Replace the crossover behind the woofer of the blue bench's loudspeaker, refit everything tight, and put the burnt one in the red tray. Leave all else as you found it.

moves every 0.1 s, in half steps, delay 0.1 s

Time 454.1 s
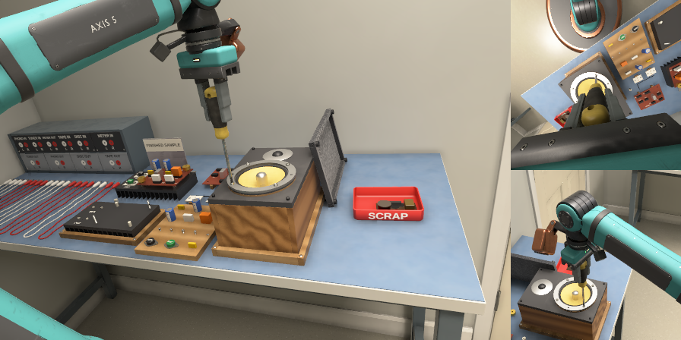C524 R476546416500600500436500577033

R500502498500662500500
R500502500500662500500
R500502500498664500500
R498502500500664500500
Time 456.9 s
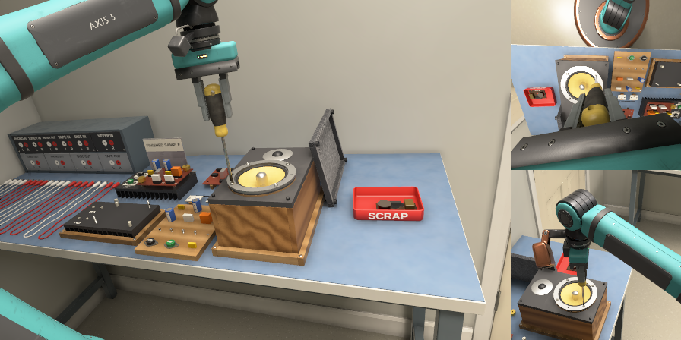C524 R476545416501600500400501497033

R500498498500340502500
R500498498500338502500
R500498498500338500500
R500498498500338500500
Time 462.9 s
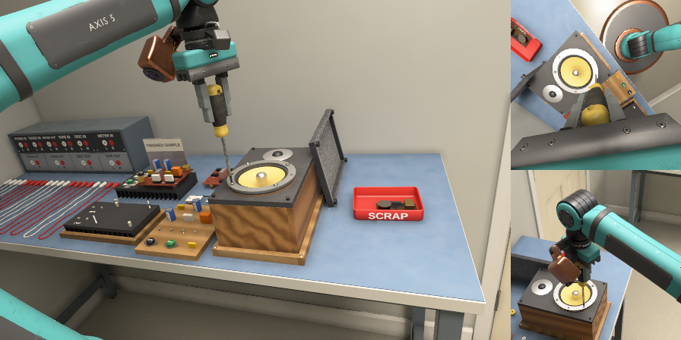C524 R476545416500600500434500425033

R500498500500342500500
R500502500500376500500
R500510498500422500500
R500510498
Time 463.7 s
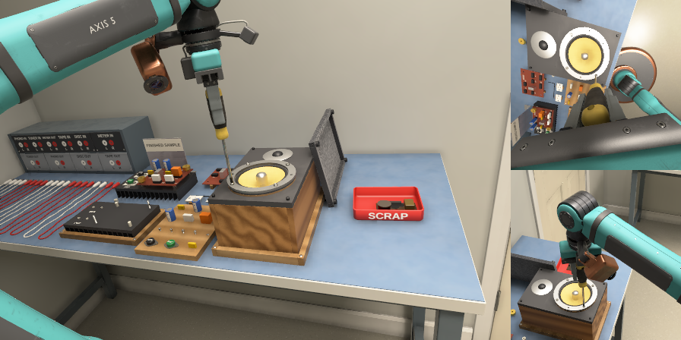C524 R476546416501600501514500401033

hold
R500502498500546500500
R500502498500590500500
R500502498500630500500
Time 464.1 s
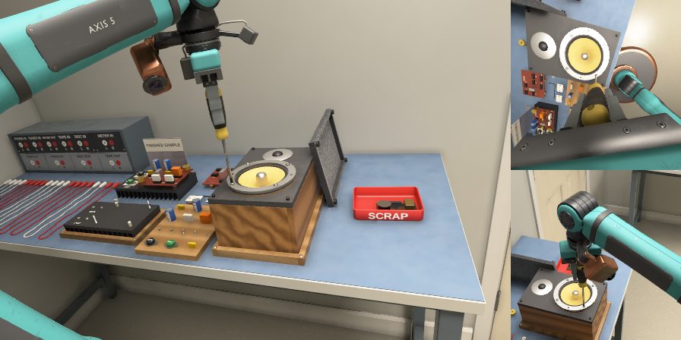C524 R476546416501600501507501400033

R500502498500646500500
R500502498500654500500
R500502498500656500500
R500502498500658500500
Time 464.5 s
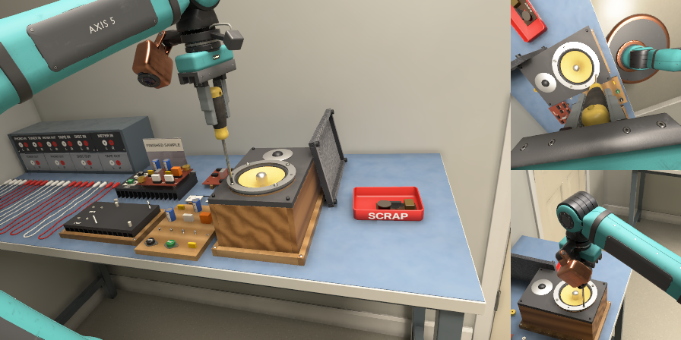C524 R476546416501600500439501421033

R500502498500658500500
R500502498500658500500
R500502498500656500500
R500502498500656500500
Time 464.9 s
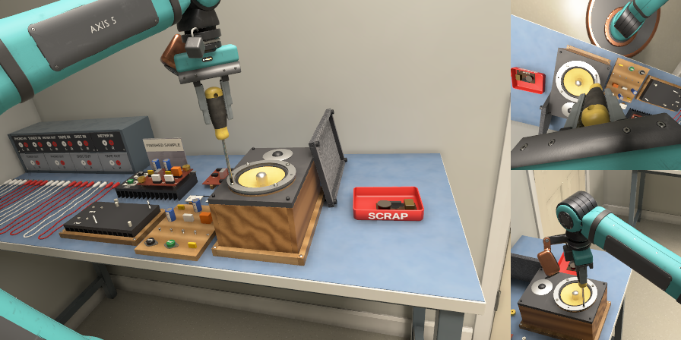C524 R476546416501600500401500488033

R500502498500658500500
R498502498500658500500
R498502498500652500500
R498502498500614500500
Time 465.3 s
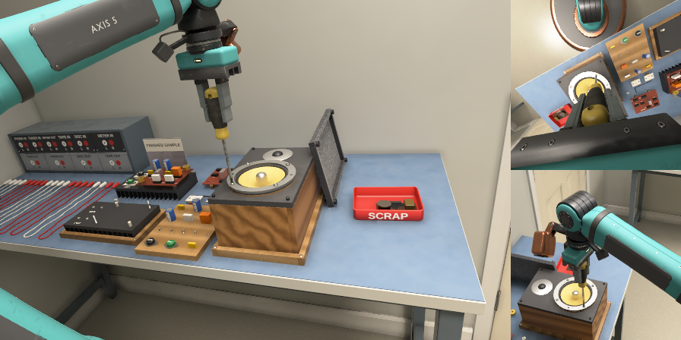C524 R476546416500600500428500569033

R498502498500572500500
hold
hold
hold
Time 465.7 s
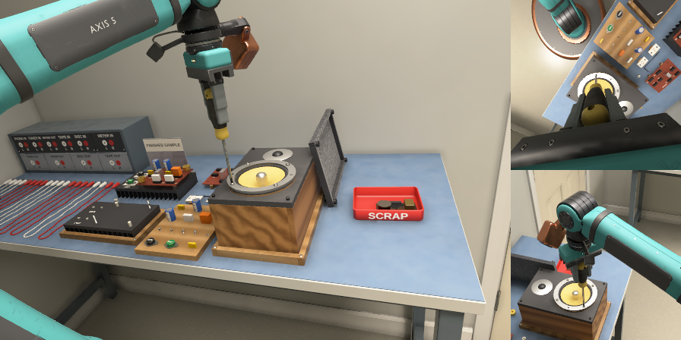C524 R476546416500600500451500587033

hold
hold
R500502498500542502500
R500502498500578502500
R500502500500612502500
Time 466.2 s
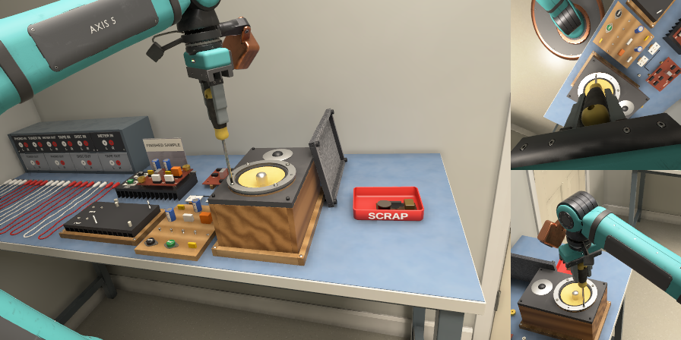C524 R476546416500600500453500588033

R500502500498622500500
R500502500498598500500
hold
hold
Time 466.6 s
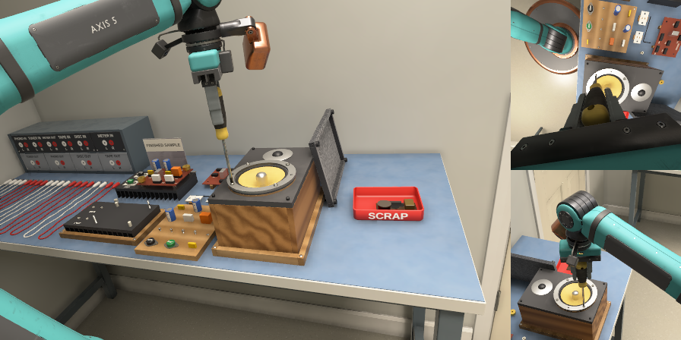C524 R476546416500600500508500600033

R500502498500516500500
hold
hold
R500502498500498500500
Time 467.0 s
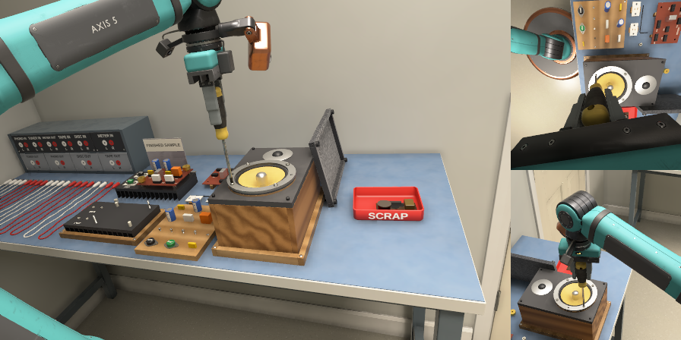C524 R476546416500600500515500599033

R500502498500488500500
hold
hold
hold
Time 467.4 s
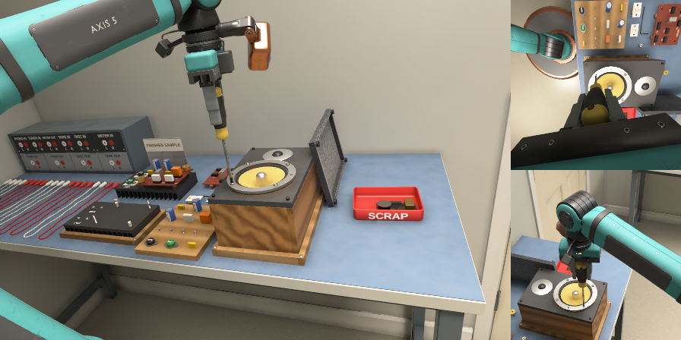C524 R476546416500600500511500599033

R500502498500498500500
hold
hold
R500486498
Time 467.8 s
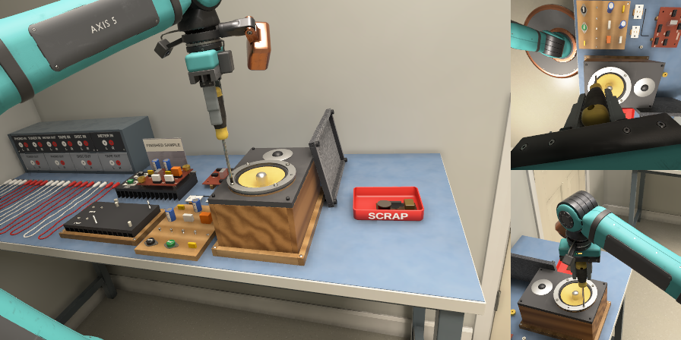C524 R476546416500600500509500600033

R504470496500502502500
R520456487502510504500
R541452477508520506500
R563464466512532510500
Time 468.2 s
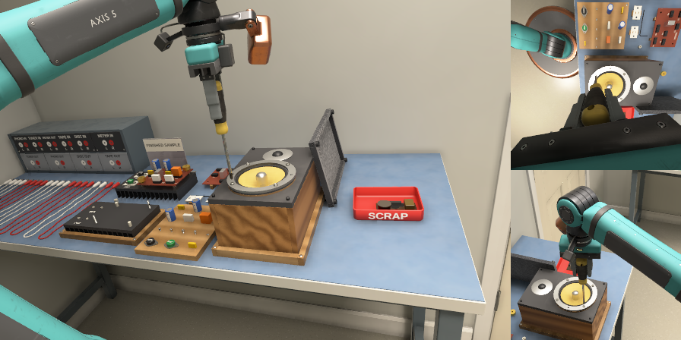C524 R477543415499600500511500599033

R577478459518540511500
R585490455520544513500
R590496453524544513500
R592498453526544513500
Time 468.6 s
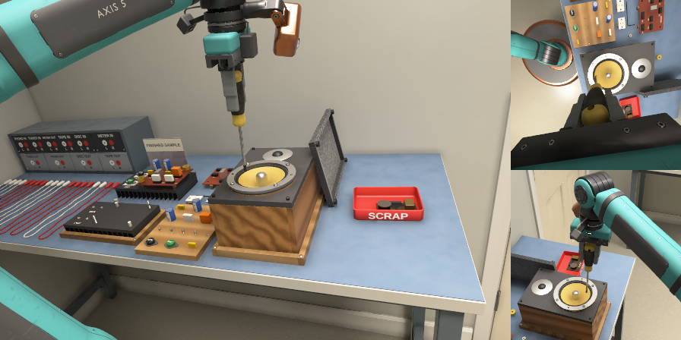C524 R490539409493599512533491594033

R596500453530544513500
R596504453534544513500
R596510453538544513500
R598518453543544515500
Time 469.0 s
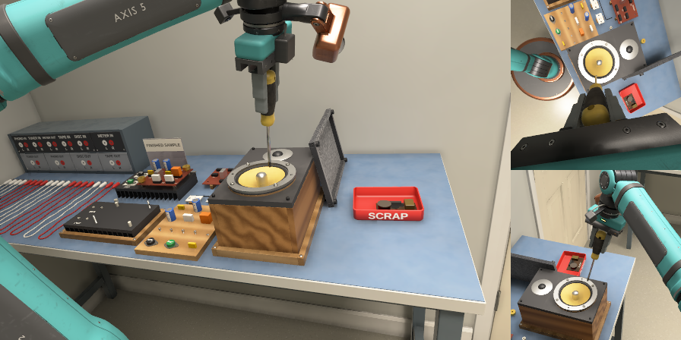C524 R504540402491595531554479581033

R601530455549544516500
R603542455555546520500
R605558454561548522500
R605574454567550524500
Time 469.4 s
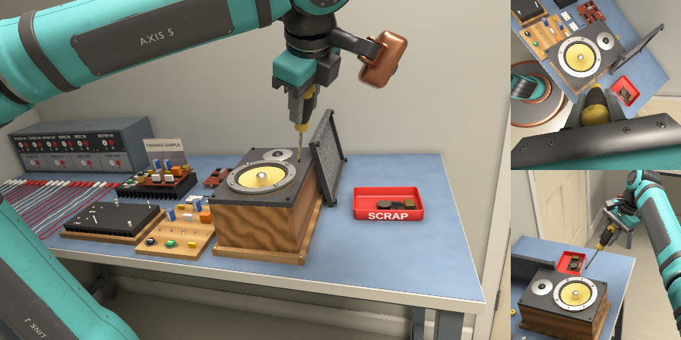C524 R519545396492582556573466559033

R601588455571552526500
R595600457571552528500
R591606459569552530500
R589610459567550530500
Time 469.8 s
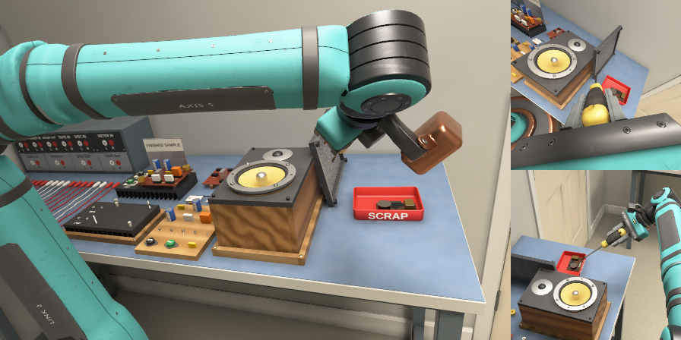C524 R532557390500560580588461529033

R589612457565550530500
R589614455563550530500
R588616453559548530500
R588618453553548530500
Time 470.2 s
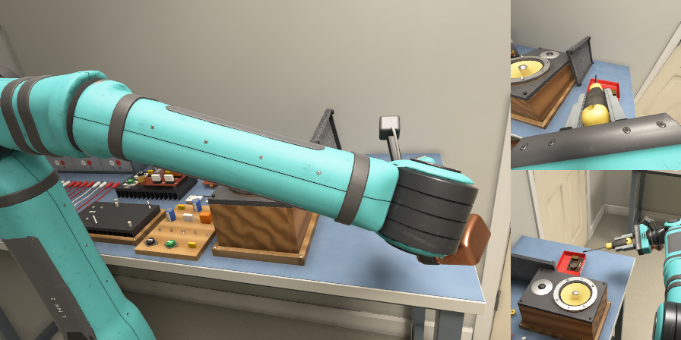C524 R545574384515530594596471494033

R588618451547544530500
R586620453541540529500
R575616461533532525500
R559612474523524519500
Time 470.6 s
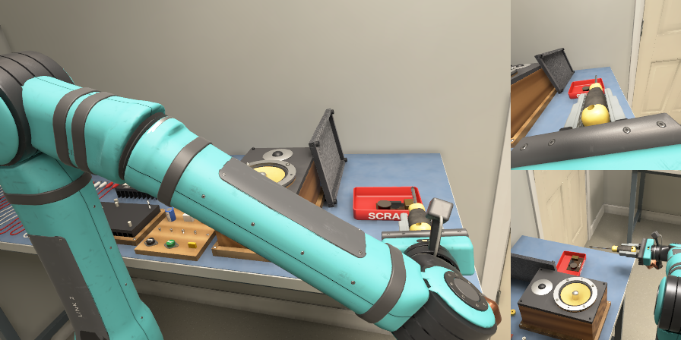C524 R559592377534510594594491467033

R540602493514516512500
R524594505506508508500
R512576512
R506558510
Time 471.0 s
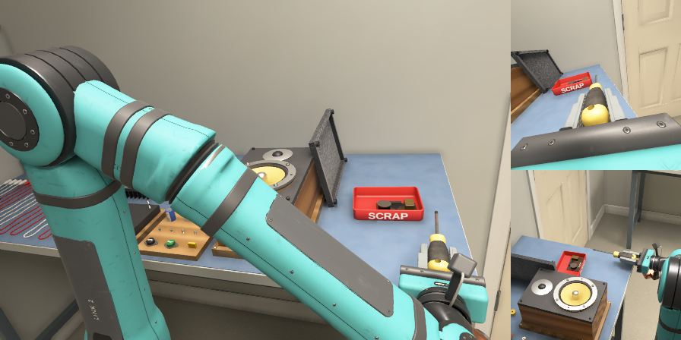C524 R565608375541505591591500459033

R502542508500500500500
R500530504
R498520502
hold
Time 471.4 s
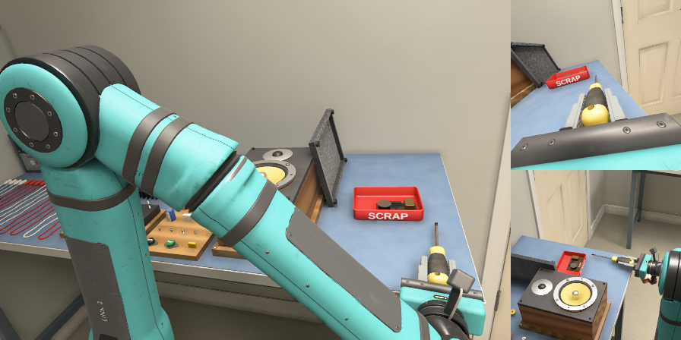C524 R566615377541505591591500459033

R498502500
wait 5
R496496500
hold
hold
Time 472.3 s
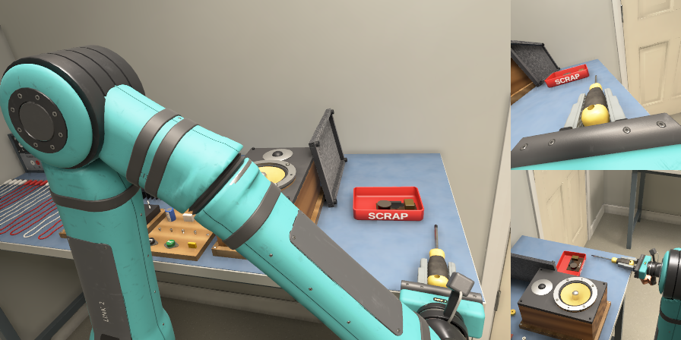C524 R566616377541505591591500459033

R498498500500500500518
hold
hold
hold
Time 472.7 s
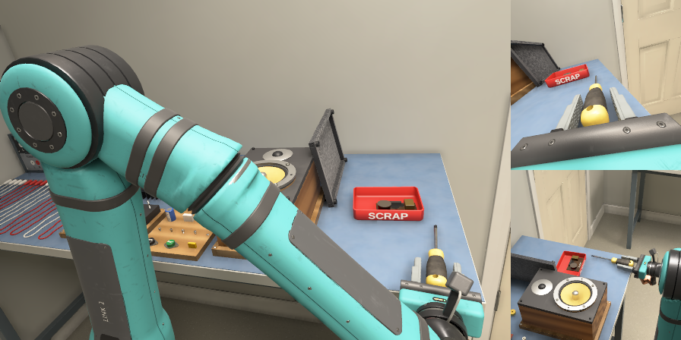C524 R566616377541506591591500459051

R498496498
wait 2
R496480494
R494462488
R489430480
R485404478500498498485
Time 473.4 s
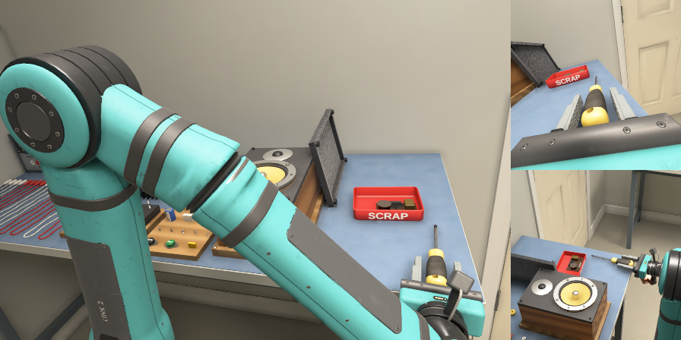C524 R566613376541506591591500459051

R482382493496492498500
R478368513490484496500
R477362535484478499500
R476358551478472499500
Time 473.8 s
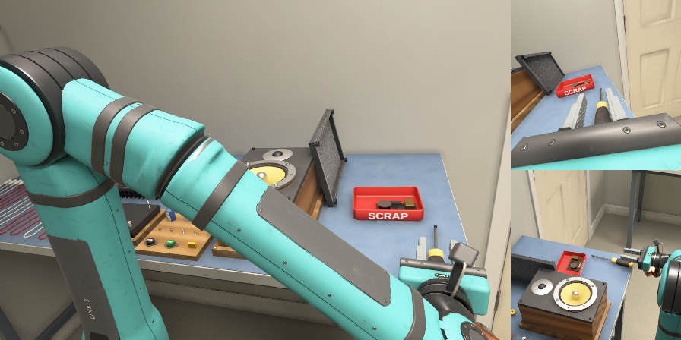C524 R563597376537508593593499463036

R474358559472470503500
R472358565466468507500
R470364571458470513500
R469370577453470518500
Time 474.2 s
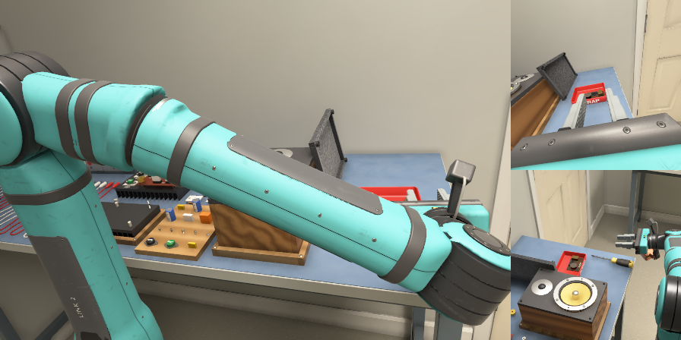C524 R561579383524519595597496476036

R467382587447474522500
R463394597441476526500
R460412609435480528500
R458426617431484528500
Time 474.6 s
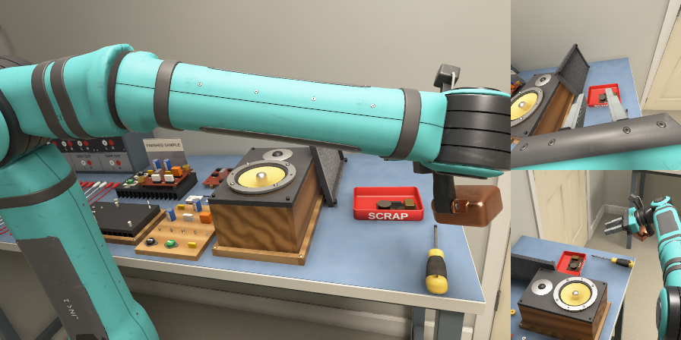C524 R557561396507545589599503490036

R456446628431490526500
R456464634431496522500
R457480638431500518500
R457492640432502512500
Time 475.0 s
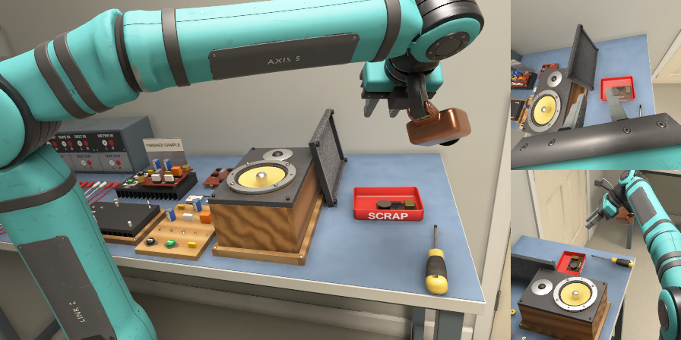C524 R551552414492573568599516494036

R459498641436506506500
R461502641438508500500
R463502643444512492500
R463500643448512488500
